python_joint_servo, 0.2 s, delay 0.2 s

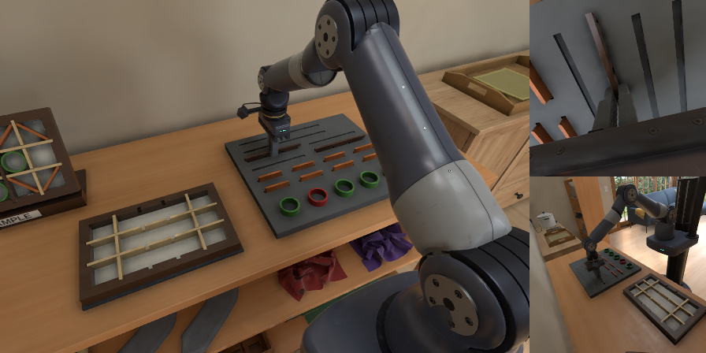R joints 1 66 54 0 60 -91, 657 -15 36, 0 0 -100, 100 0 0, 6. Torso joints 524. Base. Camera 6 302 605, 67 -30 -68, -41 -91 0
arm.servo_j([0.026, 1.154, 0.938, 0.000, 1.053, -1.594])
arm.gripper.move(0.006)
torso.move(0.524)
base.move(0.000, 0.000, 0.000)

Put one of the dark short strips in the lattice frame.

arm.servo_j([0.018, 1.113, 0.951, 0.000, 1.080, -1.586])
arm.gripper.move(0.000)
